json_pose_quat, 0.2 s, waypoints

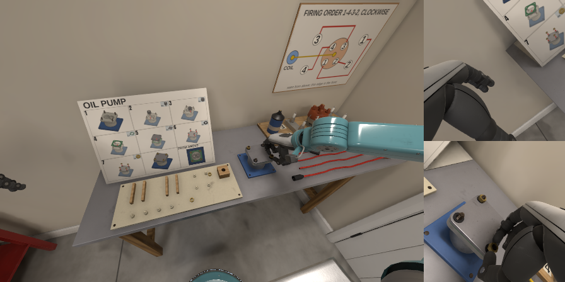R 442 -322 62, -1 -1 -100, 100 9 -1, 8, tips 18 30 107, 18 63 108, 6 44 74. L 398 410 151, 0 0 -100, -100 0 0, 96, tips 15 12 123, 21 -106 124, 4 -106 125. Base. Head -14 44. Camera 169 -20 480, 69 -18 -70, -25 -97 0
{"right": {"position": [0.442, -0.322, 0.062], "rotation": [0.001, -0.674, -0.738, 0.006], "gripper": 0.008, "thumb": [0.018, 0.030, 0.107], "index": [0.018, 0.063, 0.108], "middle": [0.006, 0.044, 0.074]}, "left": {"position": [0.398, 0.410, 0.151], "rotation": [0.000, 0.707, -0.707, 0.001], "gripper": 0.096, "thumb": [0.015, 0.012, 0.123], "index": [0.021, -0.106, 0.124], "middle": [0.004, -0.106, 0.125]}, "base": [0.000, 0.000, 0.000], "head": [-0.249, 0.775]}

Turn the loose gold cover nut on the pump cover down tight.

{"right": {"position": [0.445, -0.322, 0.062], "rotation": [0.002, -0.531, -0.847, 0.002], "gripper": 0.009, "thumb": [0.018, 0.031, 0.107]}, "left": {"rotation": [0.000, 0.707, -0.707, 0.000]}}
